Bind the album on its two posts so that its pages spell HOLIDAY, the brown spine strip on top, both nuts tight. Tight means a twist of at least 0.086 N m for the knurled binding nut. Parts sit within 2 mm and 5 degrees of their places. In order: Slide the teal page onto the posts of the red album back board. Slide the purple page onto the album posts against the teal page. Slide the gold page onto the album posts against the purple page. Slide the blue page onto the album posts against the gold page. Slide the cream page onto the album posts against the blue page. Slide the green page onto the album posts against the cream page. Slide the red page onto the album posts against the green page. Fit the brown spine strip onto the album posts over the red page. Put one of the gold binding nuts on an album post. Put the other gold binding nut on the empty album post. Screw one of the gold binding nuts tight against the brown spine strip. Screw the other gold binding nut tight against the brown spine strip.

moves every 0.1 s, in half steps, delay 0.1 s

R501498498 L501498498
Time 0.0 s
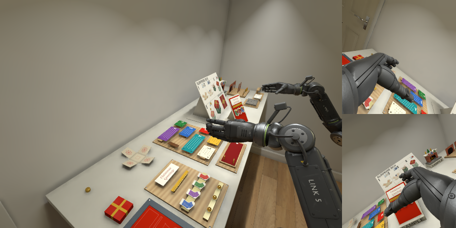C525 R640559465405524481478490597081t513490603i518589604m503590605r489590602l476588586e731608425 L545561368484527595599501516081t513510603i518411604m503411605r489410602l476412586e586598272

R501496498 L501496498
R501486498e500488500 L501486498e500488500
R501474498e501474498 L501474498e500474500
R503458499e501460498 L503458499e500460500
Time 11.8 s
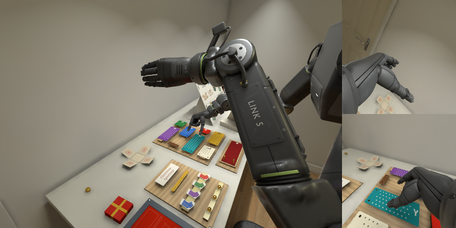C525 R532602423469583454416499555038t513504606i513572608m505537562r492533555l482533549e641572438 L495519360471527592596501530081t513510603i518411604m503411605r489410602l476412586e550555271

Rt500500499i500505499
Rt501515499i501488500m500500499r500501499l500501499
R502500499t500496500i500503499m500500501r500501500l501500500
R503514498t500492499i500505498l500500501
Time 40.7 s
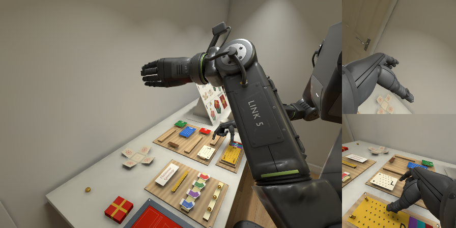C525 R562608412470584455416499554048t512498604i512580605m505537562r492534555l482533549e671573429 L495519360471527592596501530081t513510603i518411604m503411605r489410602l476412586e549555271

R420500589497502502500e424488552
R420498589498502504500e422486549
R419498592e421484544
R421500590498500504500
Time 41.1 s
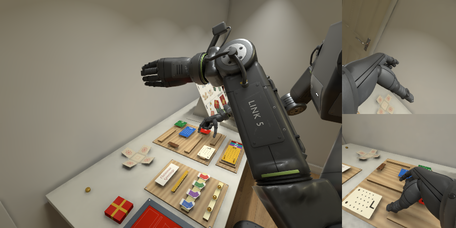C525 R547608428469583453416499555048t512498604i512580605m505537562r492534555l482533549e657571440 L496519360471527592596501530081t513510603i518411604m503411605r489410602l476412586e550555271

R421502588
R423506584
R438518569
R455526549501502502500
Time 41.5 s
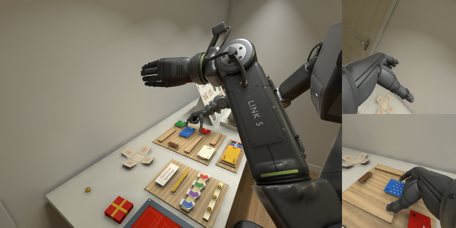C525 R532609444468582452416499554048t512498604i512580605m505537562r492534555l482533550e642567447 L495519360471527592596501530081t513510603i518411604m503411605r489410602l476412586e549555271

R477522527
hold
R501502502500500500500
hold
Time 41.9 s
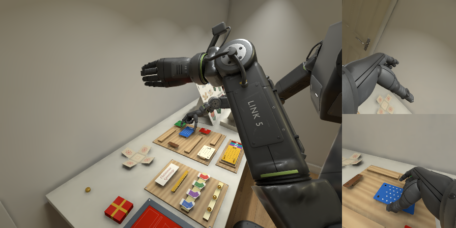C525 R527612449467581452417499555048t512498604i512580605m505537562r492534555l482533550e635565447 L495519360471527592596501530081t513510603i518411604m503411605r489410602l476412586e550555271

hold
hold
R502516499
R502530499
R503534501
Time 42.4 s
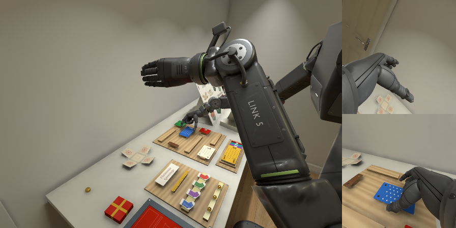C525 R527613449468581452416499555048t512498604i512580605m505537562r492534555l482533550e635565447 L495519360471527592596501530081t513510603i518411604m503411605r489410602l476412586e550555271

R503528501
R503518498
hold
hold
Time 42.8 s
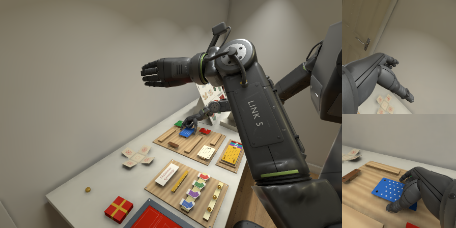C525 R527619449468581452416499555048t512498604i512580605m505537562r492534555l482533550e633566446 L495519360471527592596501530081t513510603i518411604m503411605r489410602l476412586e550555271

Rt500504500i500496500
Rt500506500i500494500
Rt500506500i500494500
Rt500506500i500494500
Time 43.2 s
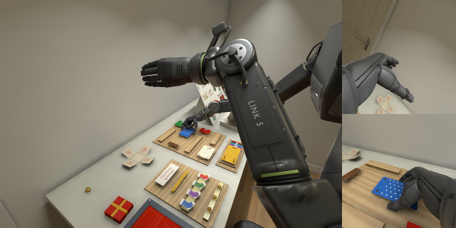C525 R527619449468581452416499555041t512502604i512576605m505537562r492534555l482533550e633566446 L496519360471527592596501530081t513510603i518411604m503411605r489410602l476412586e550555271

Rt500505500i500494500
Rt500505500i500494500
Rt501503500i501497500
Rm500500498r500500499l500500499
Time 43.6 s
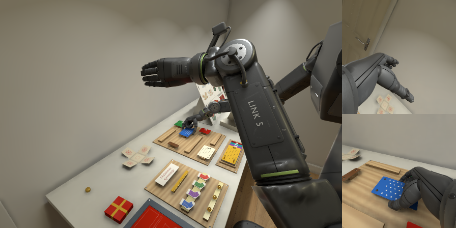C525 R527619449468581452416499555036t512505604i512572605m505537562r492534555l482533550e633566446 L495519360471527592596501530081t513510603i518411604m503411605r489410602l476412586e550555271

R503494501r500500498
R503472501i500497500m500500498l500500498
R507450496
R523446477
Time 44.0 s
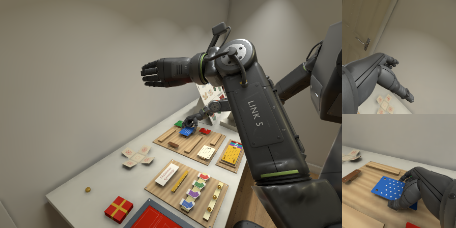C525 R528616449468582452416499555037t513505604i513572605m505537560r492534553l482533548e634566446 L495519360471527592596501530081t513510603i518411604m503411605r489410602l476412586e550555271

R546458458
R569476438
R581490423
R588498416
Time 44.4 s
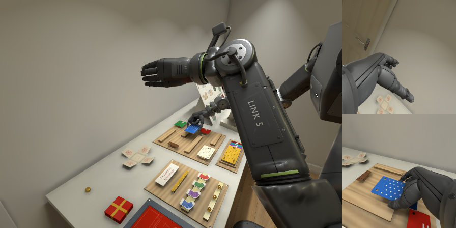C525 R536609441467582452417499555037t513505604i513572605m505537560r492534553l482533548e643567446 L496519360471527592596501529081t513510603i518411604m503411605r489410602l476412586e550555271

R590500415
R592500414
R592502414
R592502414
